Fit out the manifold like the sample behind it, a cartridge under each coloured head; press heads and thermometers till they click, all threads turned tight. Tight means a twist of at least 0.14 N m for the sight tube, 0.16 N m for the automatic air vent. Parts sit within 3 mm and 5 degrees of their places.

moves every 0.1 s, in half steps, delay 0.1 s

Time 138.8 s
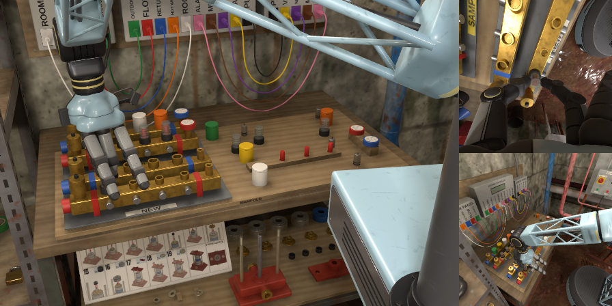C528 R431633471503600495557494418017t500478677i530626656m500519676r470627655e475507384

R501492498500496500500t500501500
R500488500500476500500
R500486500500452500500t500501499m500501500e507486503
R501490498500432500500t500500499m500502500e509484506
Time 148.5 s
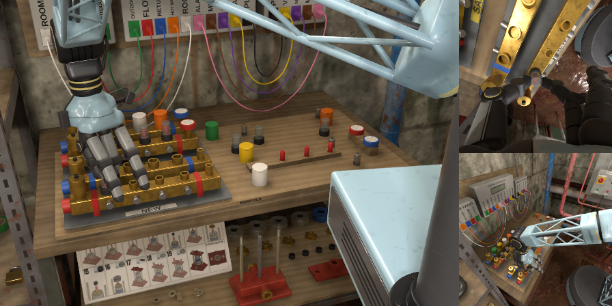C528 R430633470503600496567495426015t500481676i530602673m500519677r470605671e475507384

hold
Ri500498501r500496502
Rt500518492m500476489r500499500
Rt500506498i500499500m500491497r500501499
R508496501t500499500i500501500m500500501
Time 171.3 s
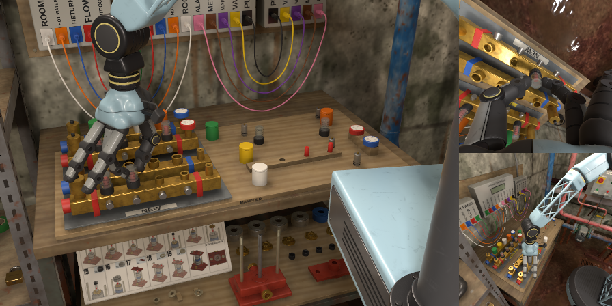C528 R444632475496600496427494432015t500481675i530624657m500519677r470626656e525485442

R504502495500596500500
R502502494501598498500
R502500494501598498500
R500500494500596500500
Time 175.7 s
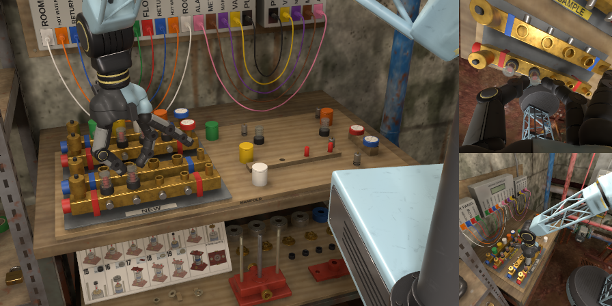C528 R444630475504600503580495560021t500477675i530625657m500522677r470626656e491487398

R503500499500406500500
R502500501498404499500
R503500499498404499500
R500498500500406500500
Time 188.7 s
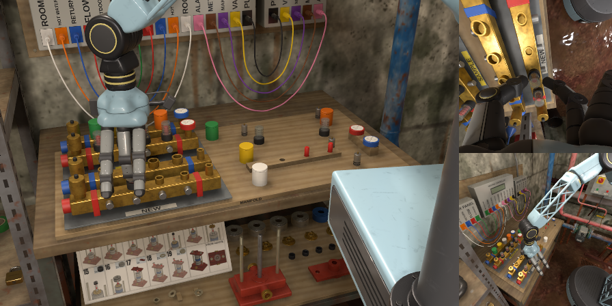C528 R444632474501600495506494400027t500473676i530625657m500524678r470625657e530491450

Ri500502498m500487495
Rt500505500i500502498m500487495
Rt500507499m500487495
Rt500509499
Rt500511498
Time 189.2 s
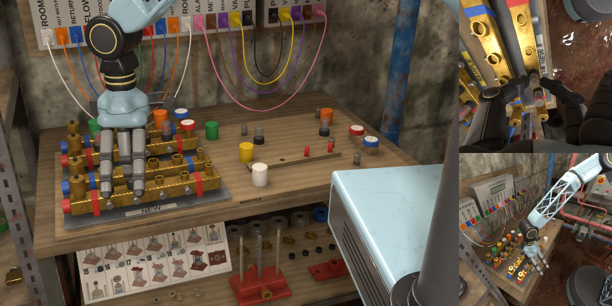C528 R444632474501600495506495400016t500478677i530626656m500518677r470626656e530491449

Rt500513497
Rt500514495
Rt500514493
R501500498
hold
R501498498500504500500
R501498498500522500500
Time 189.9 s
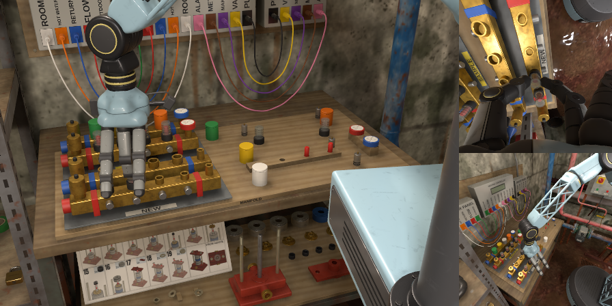C528 R444633474501600495505495400016t500479676i530626656m500519677r470626656e530491450

R501498498500546500500e487484480
R501498498500570500500
R499498497500588500500
R499498497502596501500
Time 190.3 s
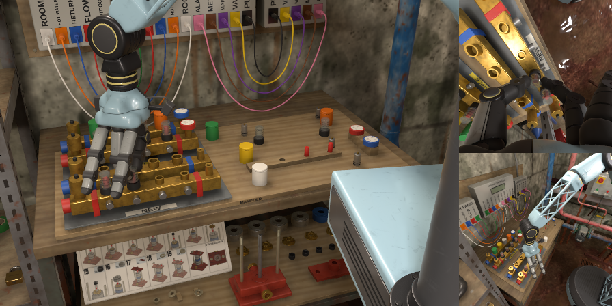C528 R444633474499600494465494407016t500480676i530626656m500519677r470626656e527489446

R500498496502596501500
R500498496502596501500
R499498497500596500500
R499498497500596500500
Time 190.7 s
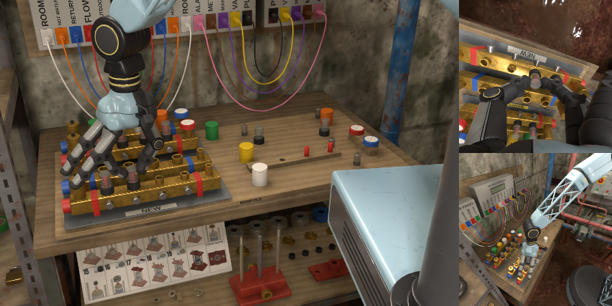C528 R444633474495600497411495455016t500479676i530626656m500519677r470626656e522484438

R499498497500596500500
R499498497502598501500
R499498497502600501500
R498498499500600500500
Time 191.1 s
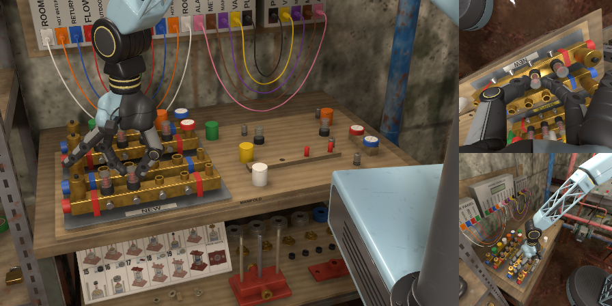C528 R444633474494600501404494528016t500480675i530626656m500519677r470626656e515481428

R498498499501598498500e452500442
R498498499501596498500
R498498499500594500500
R498498499500594500500
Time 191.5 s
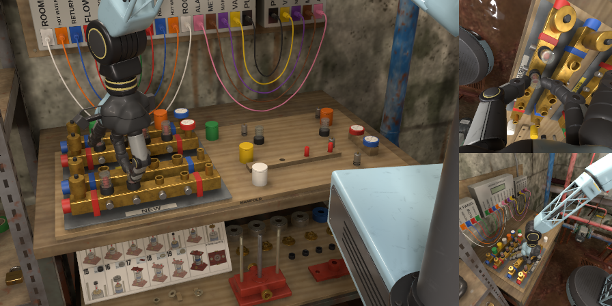C528 R444633474497600504449495586016t500480675i530626656m500519677r470626656e505481417

R498498499501596498500
R498498499501596498500e455518446
R500498500500594500500
R500498500500594500500
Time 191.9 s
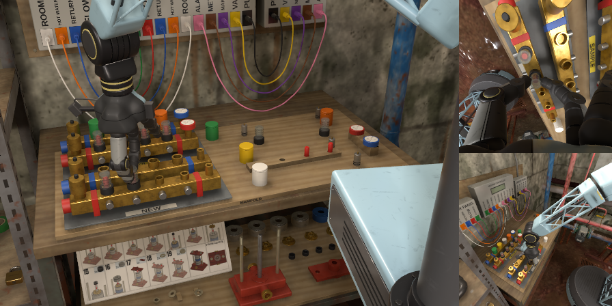C528 R443633474500600505510495599016t500480675i530626656m500519677r470626656e497484406

R499498502501596498500
R500498500501596498500
R502498501502594501500
R502498501500594500500
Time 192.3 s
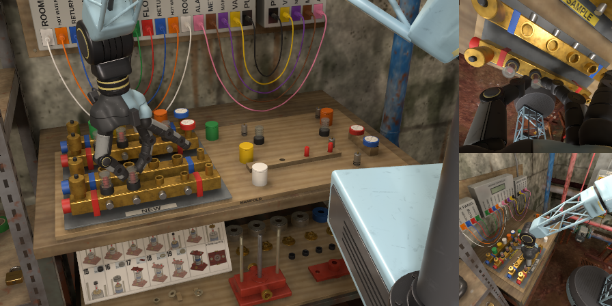C528 R443633475504600503580495560016t500480675i530626656m500520677r470626656e489489398

R502498501500592500500
R502498501500578500500
R503496499500558500500e484518481
R503498499500532500500
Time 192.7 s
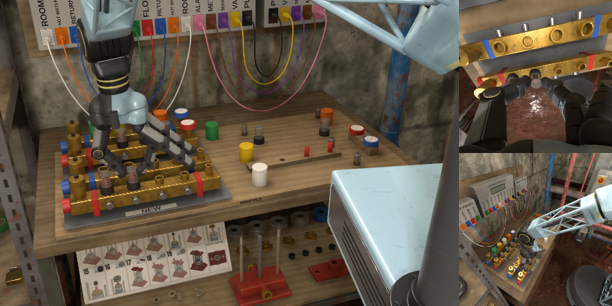C528 R444633475506600500600494501016t500480675i530626656m500520677r470626656e484494393

hold
hold
R503498499500508500500t500502499i500499501m500496499r500498502
R503498499500520500500t500510496i500496504m500483494r500493506
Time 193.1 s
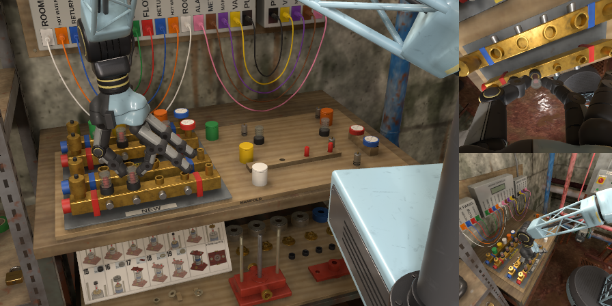C528 R444633475506600500599494491016t500480675i530626656m500520677r470626656e482496392

R503498499500532500500t500519492i500492507m500472487r500493506
R503498499499542502500t500522490i500491508m500467484r500493506
R503496499499550502500i500492507r500492506
R503496499500556500500t500522490i500491506r500492506
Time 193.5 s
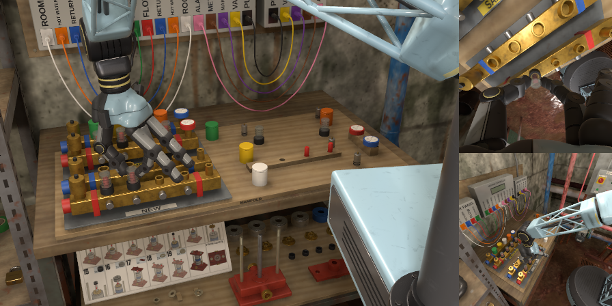C528 R444633475505600498593495464015t500480675i530618663m500518677r470618662e481498391

R503496499500558500500i500492506m500469485r500492506
R503496499500556500500i500493505r500492505
R503496499500552500500i500492505r500492505
R503498499500546500500i500498501r500492505
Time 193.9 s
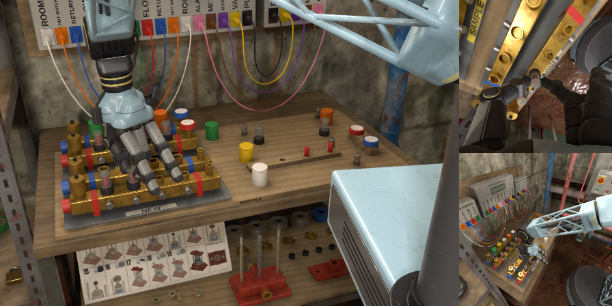C528 R444633475504600496574495433015t500480675i530610669m500518677r470610668e480500389

R501498496500528500500r500492505e492510488
Ri500498501r500493504
hold
hold
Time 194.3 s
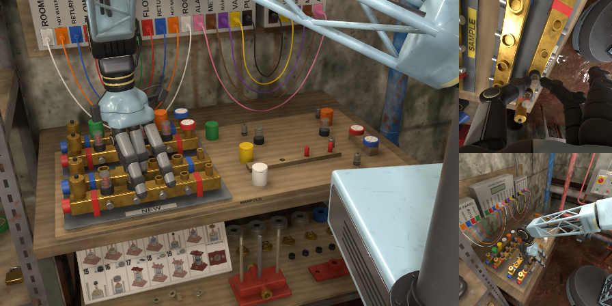C528 R445633475503600496558495419014t500480675i530606671m500518677r470600675e478502387

R498496495t500511496i500499500m500484494r500501500
Rt500499500i500503498m500499500r500502499
Rm500501500
hold
R497496497t500500499m500500499
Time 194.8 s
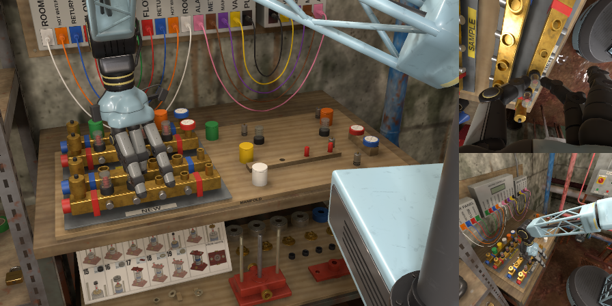C528 R444633475503600496558495418018t500478676i530605671m500520678r470600674e478502387

R499494497m500500499
R499486497t500497499i500502499m500504499r500501499
R503480499t500492500i500510494m500509500r500512492
R507480503500496500500t500491500i500513490r500516490
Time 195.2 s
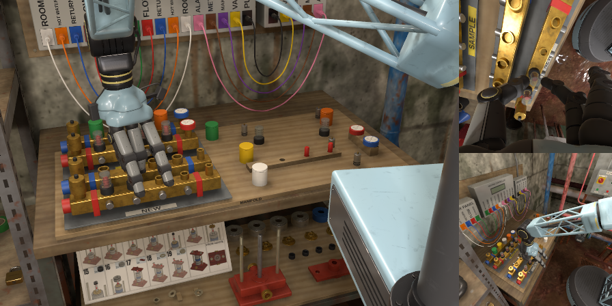C528 R444631475503600496558495418022t500476675i530607671m500521677r470601674e478501386

R516486508500488500500t500494500i500512491m500505501r500516489
R539492520500470500500i500510492r500513490
R565498532500450500500r500509493
R581500539500438500500i500503497r500506495
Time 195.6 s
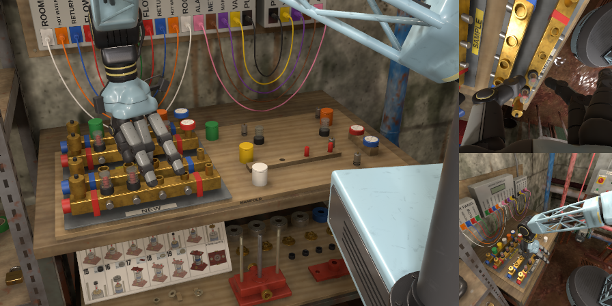C528 R448628477504600496567495426037t500468675i530621660m500529678r470618663e481497388

R590498544500432500500r500503497
R593498543500428500500i500501499
R593498543501428498500i500504496
R593498543501428498500r500501499e547468551
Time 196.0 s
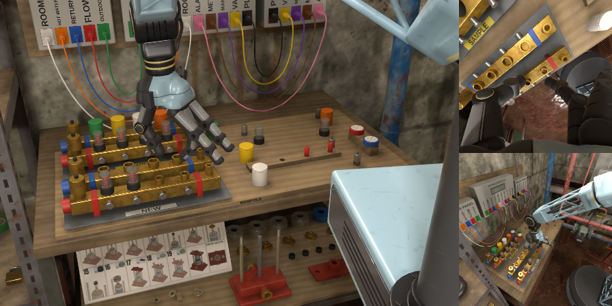C528 R467628486505600498595495468037t500468675i530621660m500529678r470623658e490489399

R594498546500428500500i500504496e551470555
R596500546500426500500i500504496e561466558
R596498545501426498500
R596498545501426498500
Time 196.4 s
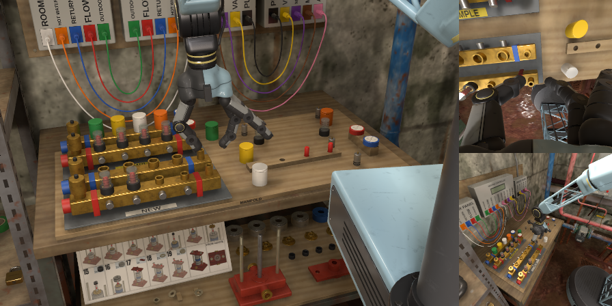C528 R487628496505600502597495523037t500468675i530622660m500529678r470624657e502481412

R596498545498426499500
R596498546498426499500
R594500546500428500500
R590498544500432500500
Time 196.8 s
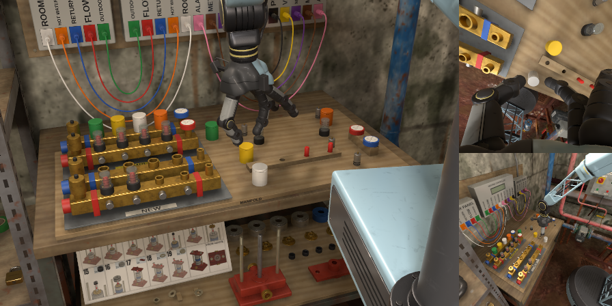C528 R508628506504600504569495572037t500468675i530622660m500529678r470624657e518475426

R589502542500434500500
R587504541500434500500
R587508541500434500500
R581528539500438500500
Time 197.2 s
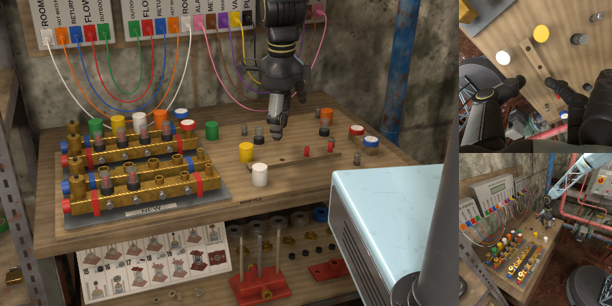C528 R527629516501600505524495597037t500468675i530622660m500529678r470624657e537472438

R574548536500444500500
R550546526500462500500
R525530512500480500500
R508514501
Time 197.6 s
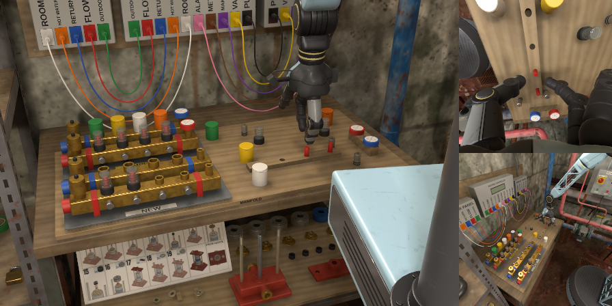C528 R542637524499600505484495599037t500468675i530622660m500529678r470624657e553476450

hold
R500500500
hold
hold
hold
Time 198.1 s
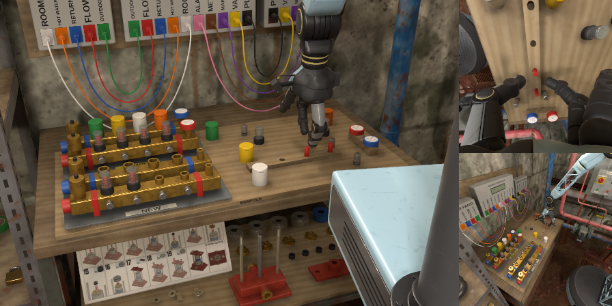C528 R543639524499600505481495598037t500468675i530622660m500529678r470624657e554477451

R500508500t500502500i500503497m500497500
R499518502499498502500t500504500m500495500
R499528502m500495500
R499532502t500504501m500495500
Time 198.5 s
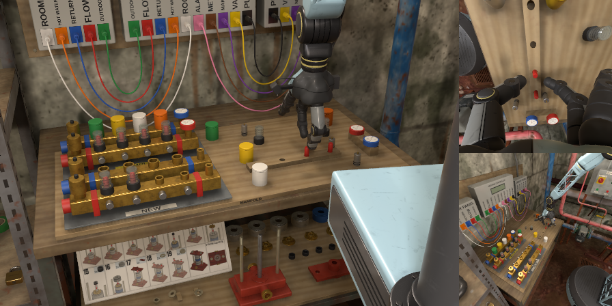C528 R543641524499600505480495598032t500470675i530621660m500526678r470624657e554478452

R500532500t500504501m500495500
R500530500502500501500t500504500m500495500
R502520501t500505500m500495500
R500510500t500505500m500495500
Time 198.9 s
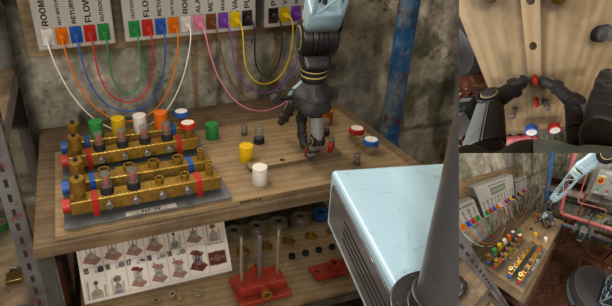C528 R543648524498600505480495598022t500475676i530621660m500520678r470624657e554483456

R500504500t500505500m500495500
R500502500t500505500m500495500
Rt500505500m500495500
Rt500505500m500495500
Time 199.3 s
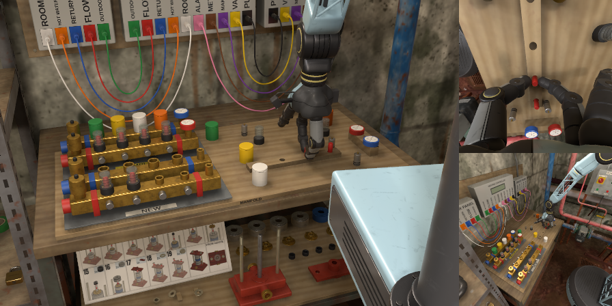C528 R543649524498600505480494598011t500480676i530621660m500515678r470624657e554484456

Rt500501500m500499500
Rt500503498i500503498m500493497r500498502
Rt500507497i500499501m500488494r500495504
Rt500509496i500494505m500485493r500493506
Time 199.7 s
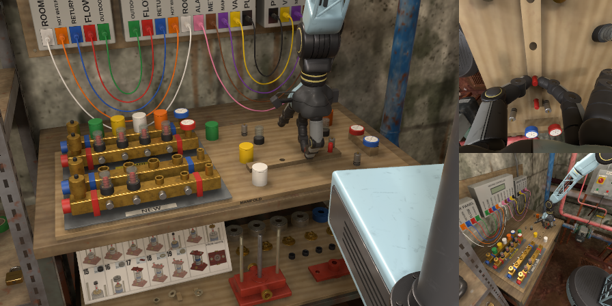C528 R543649524498600505480494598008t500482676i530622660m500513678r470623658e554484456

Ri500492506r500492506
Rt500509496i500491507r500492506
R498498499t500509497i500493505r500492506
R494490498i500492505r500492505
